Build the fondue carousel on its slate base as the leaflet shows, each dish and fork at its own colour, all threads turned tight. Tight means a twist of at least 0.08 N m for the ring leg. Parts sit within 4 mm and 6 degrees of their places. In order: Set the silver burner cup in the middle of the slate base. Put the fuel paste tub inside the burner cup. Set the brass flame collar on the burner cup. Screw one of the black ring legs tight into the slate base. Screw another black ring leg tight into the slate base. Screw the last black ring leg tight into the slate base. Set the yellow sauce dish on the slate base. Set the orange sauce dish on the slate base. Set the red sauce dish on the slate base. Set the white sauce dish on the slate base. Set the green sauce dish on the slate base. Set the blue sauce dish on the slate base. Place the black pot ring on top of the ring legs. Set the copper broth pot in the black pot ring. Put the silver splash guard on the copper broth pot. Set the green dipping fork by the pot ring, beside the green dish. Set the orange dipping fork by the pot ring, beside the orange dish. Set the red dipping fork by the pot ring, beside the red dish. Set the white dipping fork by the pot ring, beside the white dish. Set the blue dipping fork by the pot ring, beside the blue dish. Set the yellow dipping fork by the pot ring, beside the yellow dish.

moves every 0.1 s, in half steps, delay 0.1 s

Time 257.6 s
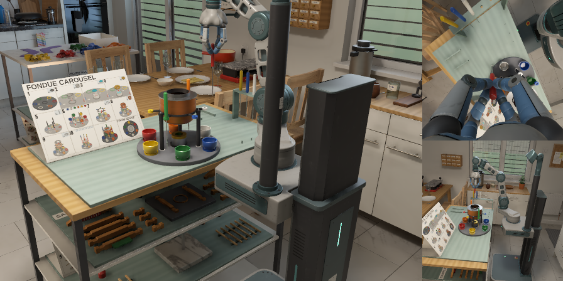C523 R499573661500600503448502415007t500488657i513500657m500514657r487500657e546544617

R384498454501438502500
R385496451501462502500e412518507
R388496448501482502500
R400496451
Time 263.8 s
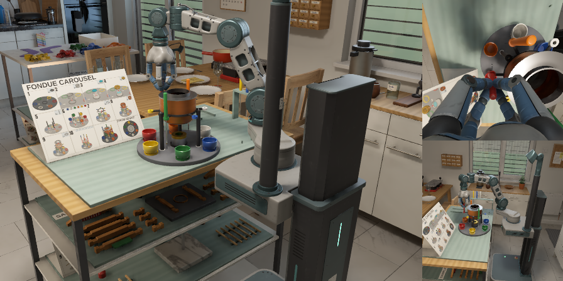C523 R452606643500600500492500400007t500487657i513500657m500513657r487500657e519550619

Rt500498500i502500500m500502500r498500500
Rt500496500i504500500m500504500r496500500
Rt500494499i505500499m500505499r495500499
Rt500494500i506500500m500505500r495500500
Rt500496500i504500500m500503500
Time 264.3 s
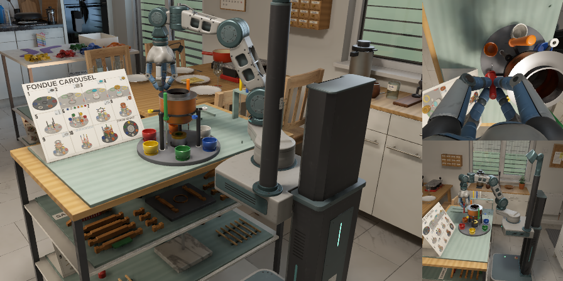C523 R452606643500600500492500400015t500483657i517500657m500517657r483500657e519550619

hold
hold
hold
hold
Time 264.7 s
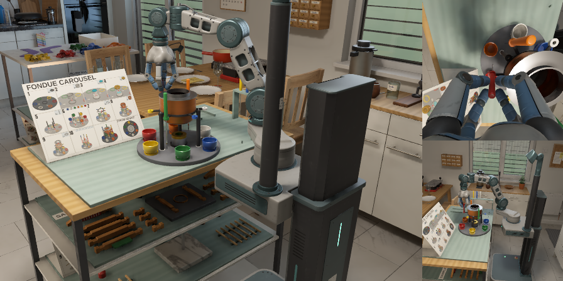C523 R452606643500600500492500400022t500479657i521500657m500520657r479500657e519550619

R500486500
R501470502e491482478
R503454501e489482477
R510444502t500495500i505500500m500505500r495500500
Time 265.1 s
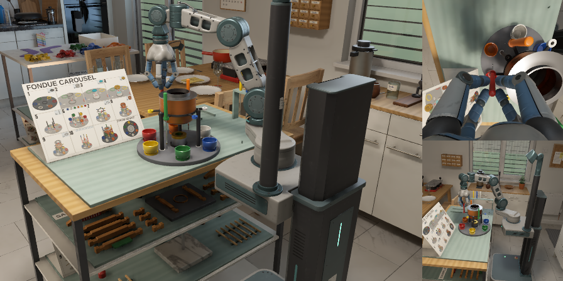C523 R452603643500600500492500400022t500479657i521500657m500520657r479500657e519549617

R536446518500502500500
R567462536500508500500
R593478550499524498500
R610490557499540498500
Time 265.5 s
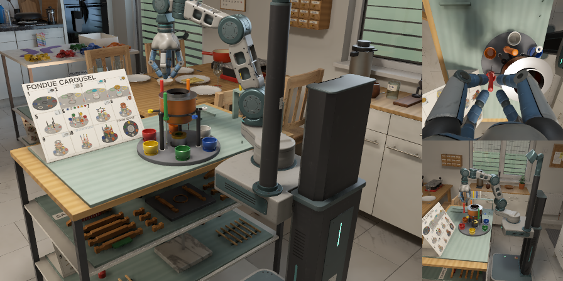C523 R459593647500600500489500401031t500475657i525500657m500524657r475500657e522547616

R617500561500558500500
R618506560500568500500
R619510558499574498500
R617512558499574498500
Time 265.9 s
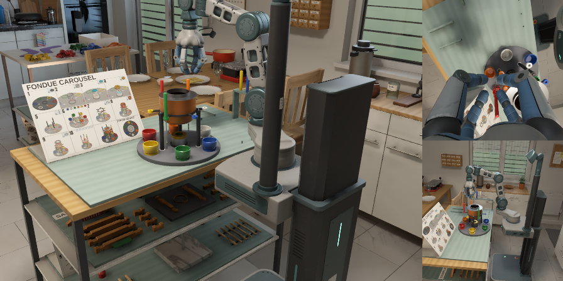C523 R482592659500600500453500411032t500474657i526500657m500525657r475500657e538544616

R617512558500574500500
R619510558502574499500
R619508558501574497500
R620506559499574498500
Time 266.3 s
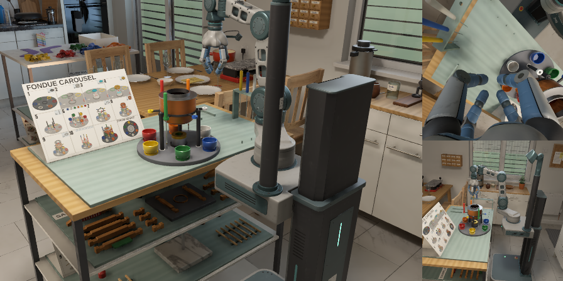C523 R507595671500600500415500448032t500474657i526500657m500525657r475500657e550543614

R618504560500570500500e537502517
R616504559500562500500
R609506554500544500500
R594506547502528499500
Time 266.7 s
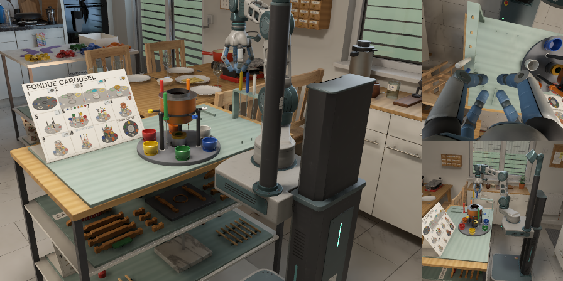C523 R532596683500600500400500495032t500474657i526500657m500525657r475500657e557543617

R568504534502512499500
R546504522
R525504515
R512504507
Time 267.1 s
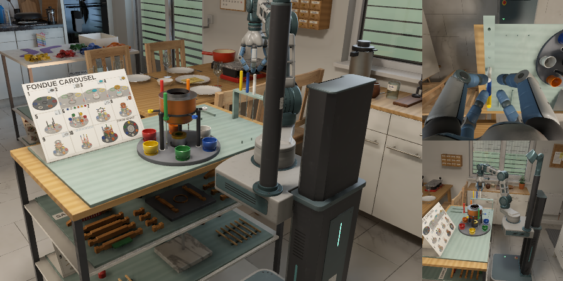C523 R547597691500600500400500508032t500474657i526500657m500525657r474500657e561544621

hold
hold
hold
hold
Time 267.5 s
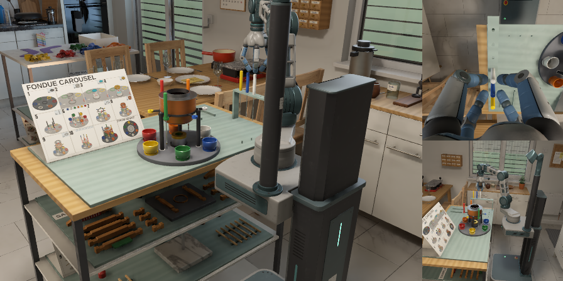C523 R549598692500600500400500508032t500474657i526500657m500525657r474500657e562544622

hold
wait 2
R499512498
R499526498
R501542497
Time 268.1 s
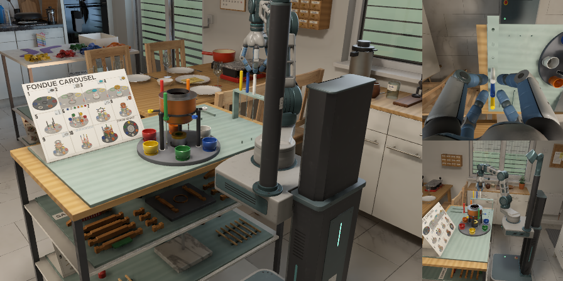C523 R548599692500600500400500508032t500474657i526500657m500525657r474500657e562544622

R501552497t500504500i495500500m500495500r505500500
R499548498
R500534500t500504500m500495500r505500500
R500518500t500504500i495500500m500495500r505500500
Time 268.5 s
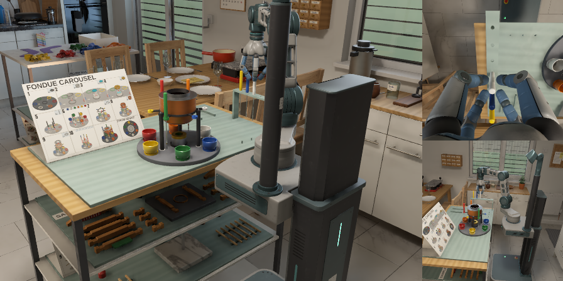C523 R549608691500600500400500508026t500477657i523500657m500522658r477500658e563544621

Rt500504500i495500500m500495500r505500500
Rt500504500i495500500m500495500r505500500
Rt500504500i495500500m500495500r505500500
Rt500504500i495500500m500495500r505500500
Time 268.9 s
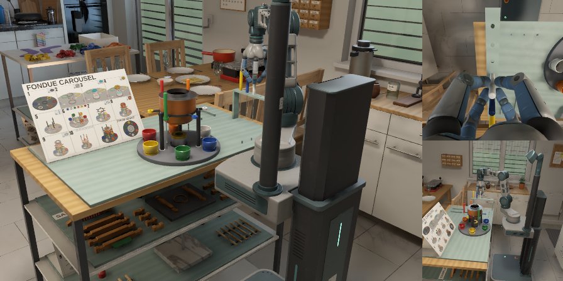C523 R549610691500600500400500508017t500481657i517500657m500517658r483500658e563544621

Rt500504500i495500500m500495500r505500500
Rt500500499i499500499m500499499r502500499
R500492500t500507496i488500493m500488493r512500493
R500480500t500513492i478500486m500478486r522500486
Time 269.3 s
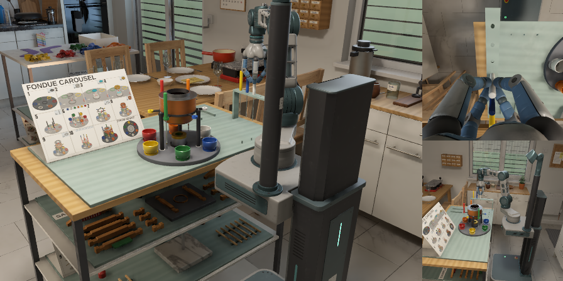C523 R549610691500600500400500508011t500484657i515500658m500514658r485500658e563544621

R500458500t500517490i472500482m500473482r528500481
R500434500r527500482
R500426500
R500440500i474500483
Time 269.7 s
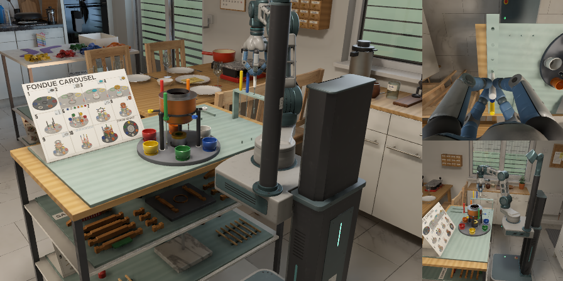C523 R549600692500600500400500508007t500486656i513500657m500512657r487500657e562544621

R500460500
R500478500
R500488500
hold
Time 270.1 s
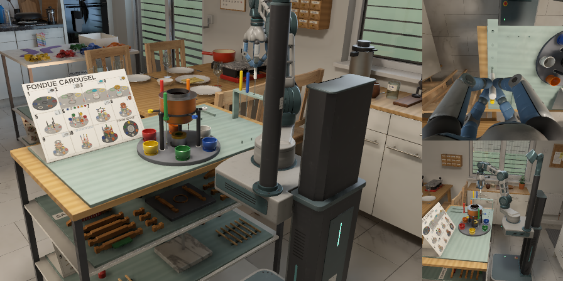C523 R549592691500600500400500508007t500486656i513500657m500512657r487500657e561544622

hold
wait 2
R496490497
R494476496
R495458498
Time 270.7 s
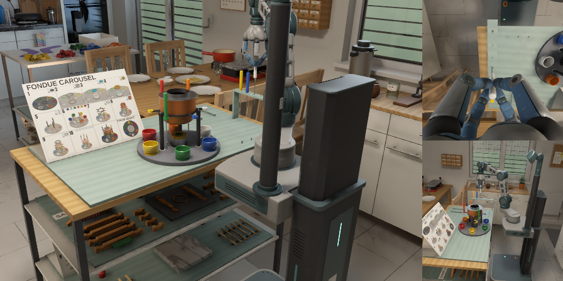C523 R548591691500600500400500508007t500486656i513500657m500512657r487500657e561545623

R497448499
R500444500
R496446497
R485454483
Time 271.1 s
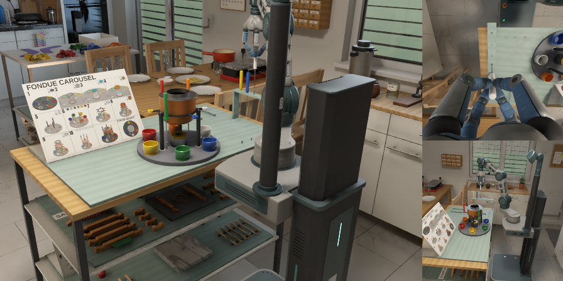C523 R548580691500600500400500508007t500486656i513500657m500512657r487500657e559545626

R472466465500494500500
R453476440500476500500
R438484423500456500500
R428490411500434500500
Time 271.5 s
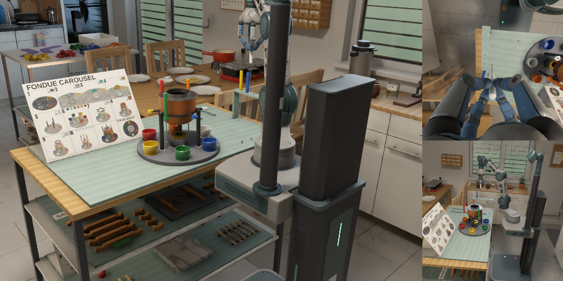C523 R541574682500600500400500497007t500486656i513500657m500512657r487500657e557544623

R421494403500416500500
R421498401497406499500t500515492i473500482
R419500402497404499500
R417500403498404501500
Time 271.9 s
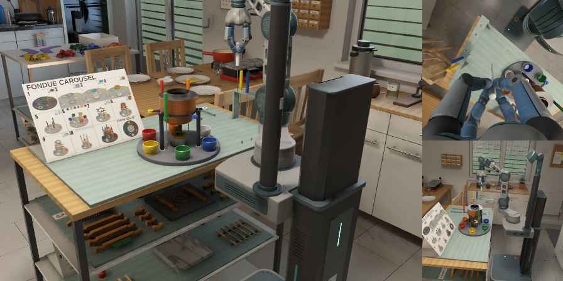C523 R525573662501600501419501441007t500486656i513500657m500512657r487500657e557542609

R415498403499404503500
R417498403498410501500
R420498405498420501500
R429498414498444501500
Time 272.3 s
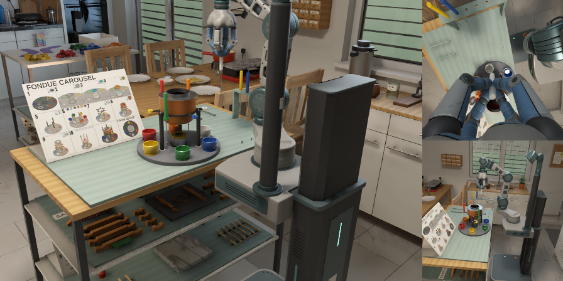C523 R508572642500600501471501404007t500486656i513500657m500512657r487500657e558543603

R439500425498470501500
R455502444498488501500
R469504464
R484504481
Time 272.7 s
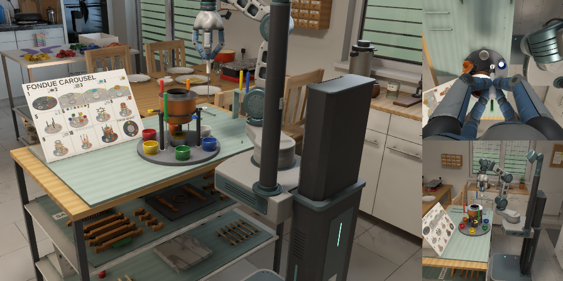C523 R497572628500600501492501400007t500486656i513500657m500512657r487500657e555543603

R491504491
R496502495
hold
R500500500
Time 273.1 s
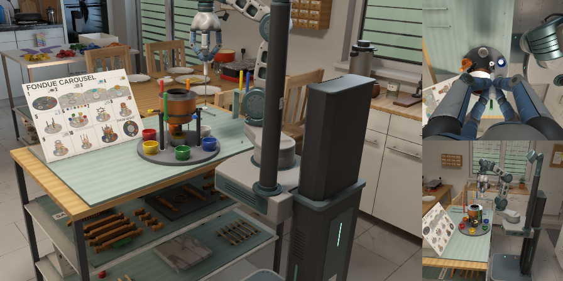C523 R495573626500600501491501400007t500486656i513500657m500512657r487500657e554543603

hold
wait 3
R500508500501500502500
R497514499
R500514500
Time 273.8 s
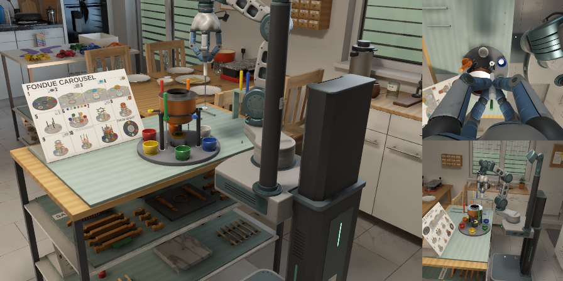C523 R495574626499600501492501400007t500486656i513500657m500512657r487500657e554543603

R498510501
hold
hold
hold
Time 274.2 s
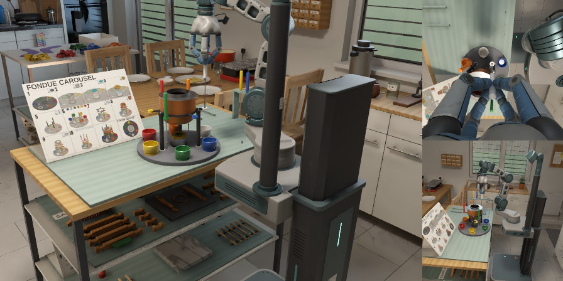C523 R494576626499600501492501400007t500486656i513500657m500512657r487500657e555543603

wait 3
Rt500514493r527500482
hold
hold
R500508500
R500516500
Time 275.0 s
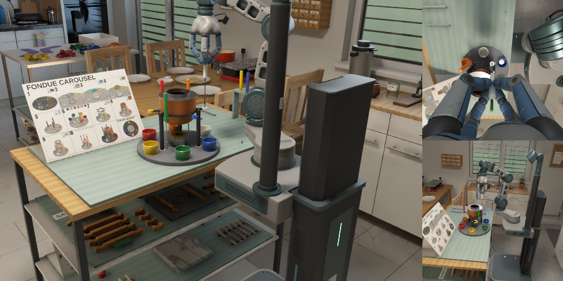C523 R494576626499600501492501400007t500486656i513500657m500512657r487500657e555543603

R500522500
R500522500
R500516500
R500510500
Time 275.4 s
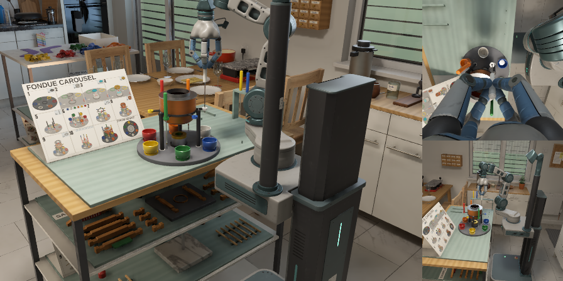C523 R494580627499600501492501400007t500486656i513500657m500512657r487500657e557543602

hold
hold
hold
R501512502
R501526502e512498505
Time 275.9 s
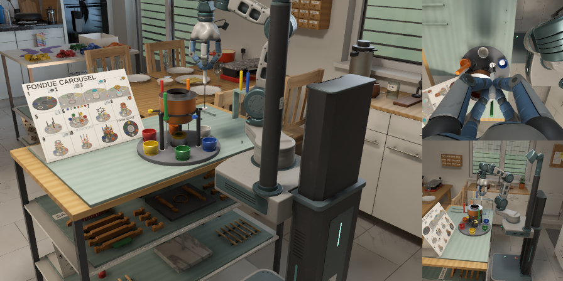C523 R494581627499600501492501400007t500486656i513500657m500512657r487500657e558544602

R500550504499500498500
R498570505
R497582504
R499580503498500501500
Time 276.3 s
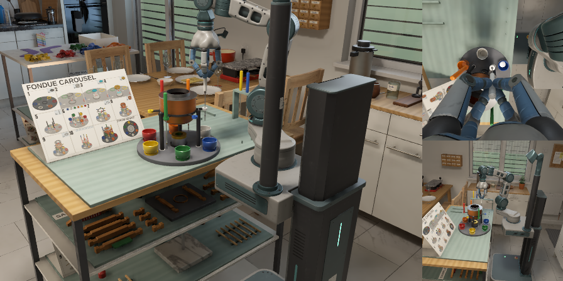C523 R494591627500600501492501400007t500486656i513500657m500512657r487500657e560543603

R501562502
R501542502500500500500
R500524500
R500512500
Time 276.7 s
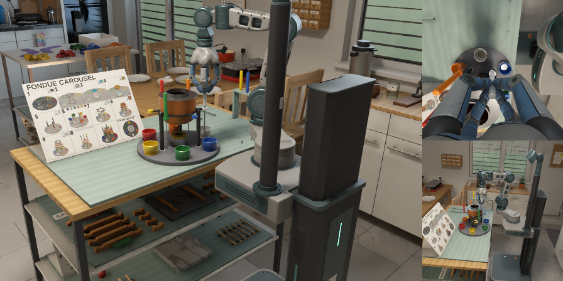C523 R494604628500600500491500400007t500486656i513500657m500512657r487500657e562544602

hold
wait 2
Rt500507497i485500492m500486493r515500492
Rt500500501i501500500m500499500r501500500
R500498500t500498500i502500500m500502500r498500500
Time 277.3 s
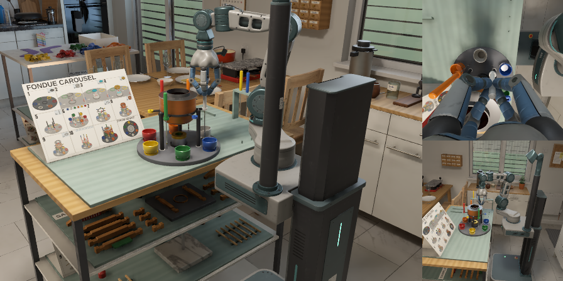C523 R494606628500600500492500400008t500485656i514500657m500512657r487500657e562544603

Rt500496500i504500500m500504500r496500500
Rt500497499m500503499r497500499
hold
Ri502500500m500504500r497500500
R500494500t500499500i502500500r497500500
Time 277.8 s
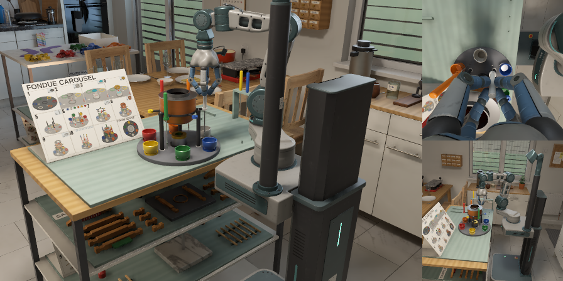C523 R494606628500600500492500400016t500481656i518500657m500516657r483500657e562544603

R500482500t500499501i502500500
R500466500t500499501m500502500
R503450501t500499501
R512446516t500494500i506500500m500506500r494500500
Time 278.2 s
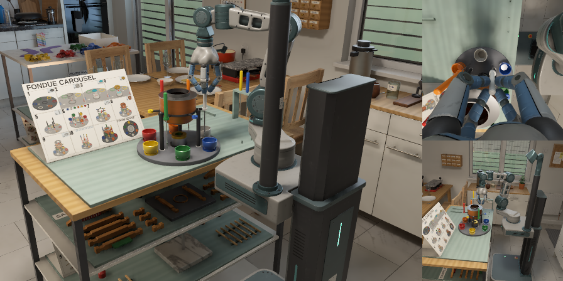C523 R494602628500600500492500400020t500480657i520500657m500519657r480500657e562544602

R527452542500502500500
R546468571500516500500
R560484591500538500500
R568496603500562500500
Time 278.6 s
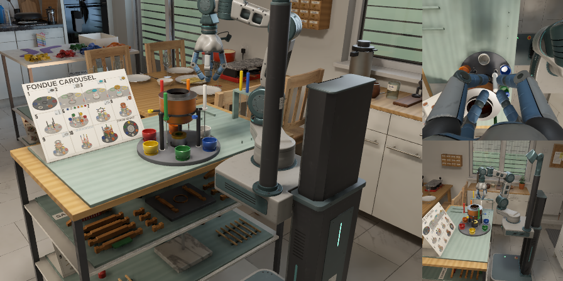C523 R499592636500600500487500401031t500475657i525500657m500525657r475500657e561543602

R570506606502582499500
R570508608501594497500e492496524
R573504609500598500500
R573498609500598500500
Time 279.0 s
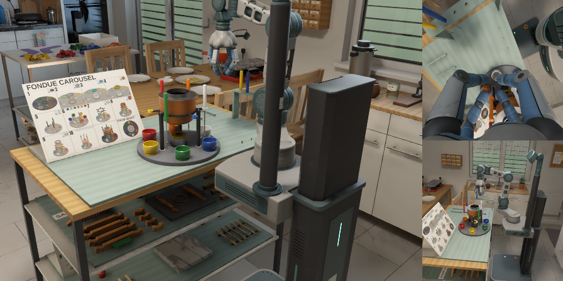C523 R513593657500600500439500421032t500474657i525500657m500525657r474500657e560542604

R570494608502598499500
R570494608501594497500
R571496610502586499500
R568504603502564499500
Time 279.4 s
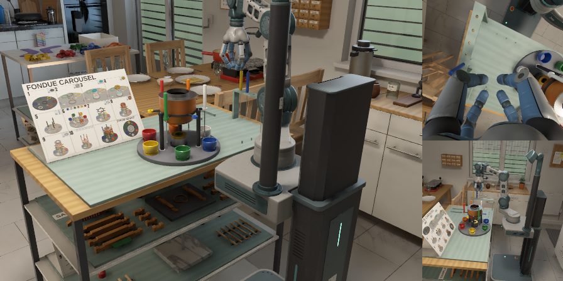C523 R528591679500600499403500477032t500474657i525500657m500525657r474500657e556543615

R560516591502536499500
R544526568
R527530542504504498500
R512524521
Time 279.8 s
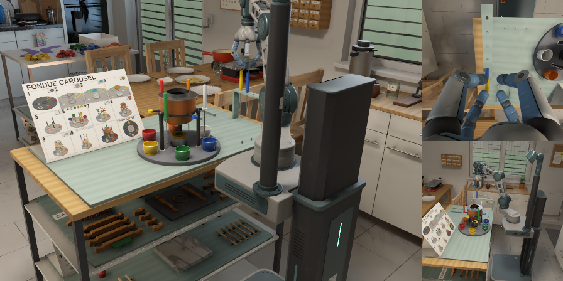C523 R540594697500600499400500508032t500474657i525500657m500525657r474500657e555547630

R504516507
R499510503
R498504501500500500500
hold
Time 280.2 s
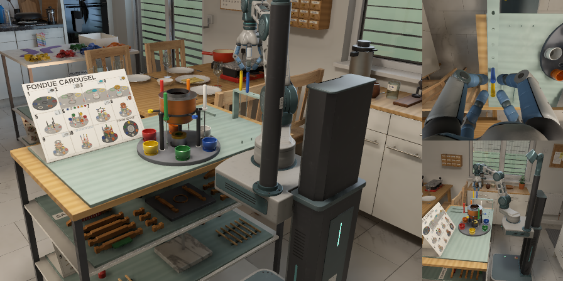C523 R542598700500600500400500508032t500474657i525500657m500525657r474500657e556547631

hold
hold
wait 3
R501510497
R503524496
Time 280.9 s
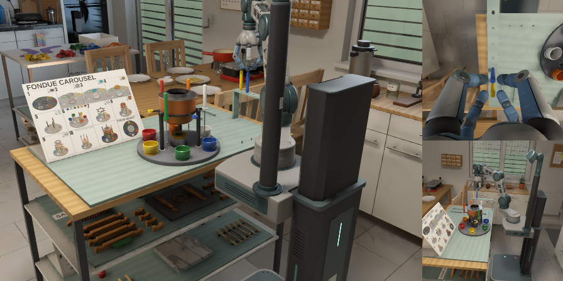C523 R542598700500600500400500508032t500474657i525500657m500525657r474500657e556547631

R503542496
R501552497t500504500i496500500m500496500r504500500e495496489
R499548498e491496491
R499534498i496500500e496498495
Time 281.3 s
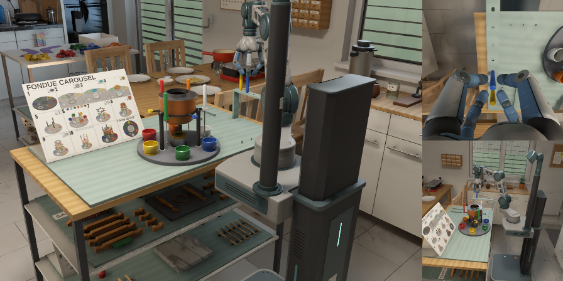C523 R542606700500600500400500508031t500475657i525500657m500525657r475500657e557546629

R502518499t500504500i496500500m500496500r504500500
Rt500504500i496500500m500496500r504500500
Rt500504500i496500500m500496500r504500500
Rt500504500i496500500m500496500r504500500
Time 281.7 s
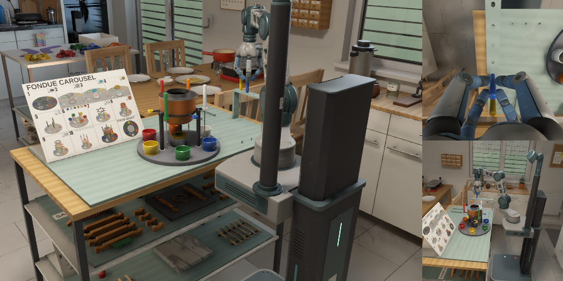C523 R542610700500600500400500508021t500480657i520500657m500520657r480500657e556546629

Rt500504500i496500500m500496500r504500500
Rt500504500i496500500m500496500r504500500
Rt500504500i496500500m500496500r504500500
Rt500500501i495500500m500498500r504500500
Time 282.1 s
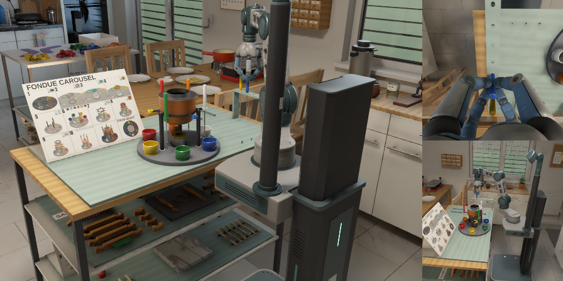C523 R542610699500600500400500508012t500485657i515500657m500516657r484500657e556546629

R500492500t500503498i495500497m500494497r505500497
R500480500t500510494i485500491m500484491r515500491
R500458500t500517490i475500484m500475484r525500484
R500434500t500517490i474500483m500474483r526500483
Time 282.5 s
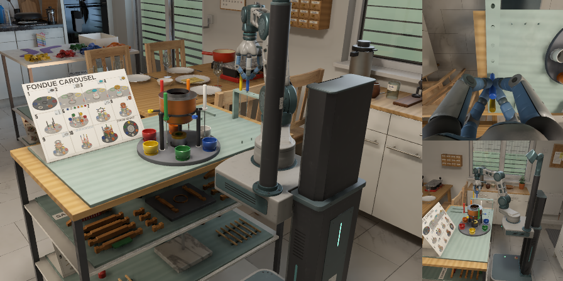C523 R542608700500600500400500508009t500487657i513500657m500514657r486500657e556546629

R500426500e485502510
R500440500
R497460499
R500478500
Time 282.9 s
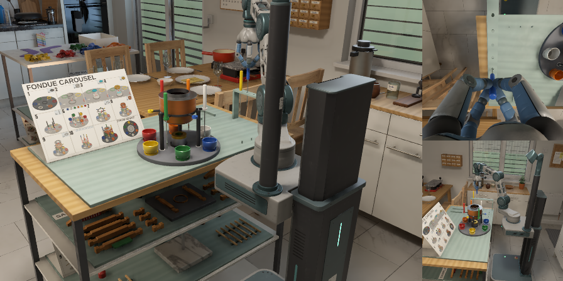C523 R542594700500600500400500508007t500487656i513500657m500513656r487500656e554547630

R500488500
R500496500
hold
hold
hold
